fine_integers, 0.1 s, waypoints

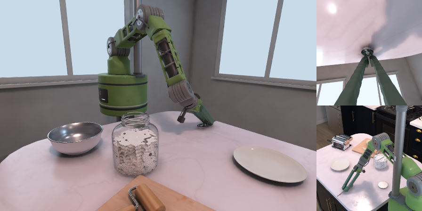R -109 613 25, -81 -10 -57, 12 -99 0, 5. Camera 643 1084 324, -63 -73 -26, -76 65 2
-10926,61301,2521,27346,1634,-14240,526

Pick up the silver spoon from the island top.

-10916,61303,4324,27354,1635,-14238,0
